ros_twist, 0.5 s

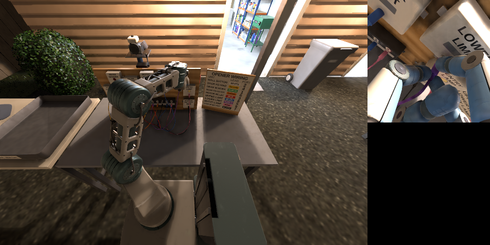R -34 -641 283, 1 -69 -72, -100 0 0, 1, tips 0 -8 156, 26 0 158, 0 12 156, 24 0 99. Base. Head -90 48. Camera -60 85 726, 0 -67 -74, -100 0 0

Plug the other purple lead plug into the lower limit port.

twist: {linear: {x: 0.001, y: -0.006, z: 0.003}, angular: {x: 0.00, y: 0.00, z: 0.00}}
gripper: {position: 0.000}
thumb: {thumb_x: 0.000, thumb_y: 0.000, thumb_z: 0.000}
index: {index_x: 0.000, index_y: 0.000, index_z: 0.000}
middle: {middle_x: 0.000, middle_y: 0.000, middle_z: 0.000}
ring: {ring_x: 0.000, ring_y: 0.000, ring_z: 0.000}
cmd_vel: {linear: {x: 0.000, y: 0.000}, angular: {z: 0.000}}
head: {pan: 0.00, tilt: 0.00}
